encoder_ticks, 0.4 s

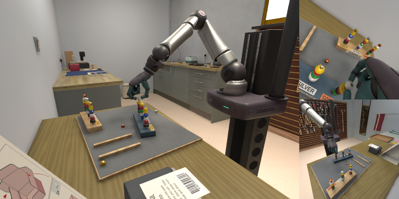R joints 61 38 70 112 -77 33 57, 551 -43 109, 0 0 -100, 100 -7 0, 9, tips 18 30 107, 18 63 109, 7 44 64, -10 42 57, -22 41 52. Torso joints 659. Base. Camera 704 667 334, -27 -92 -30, -96 29 -2
2742,2485,2842,3319,1167,2427,2697,9,18,30,107,18,63,109,7,44,64,-10,42,57,-22,41,52,659,0,0,2048

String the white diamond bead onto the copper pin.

2653,2524,2878,3222,1237,2491,2583,19,17,24,106,17,70,107,7,44,71,-10,41,61,-22,41,54,658,0,0,2048
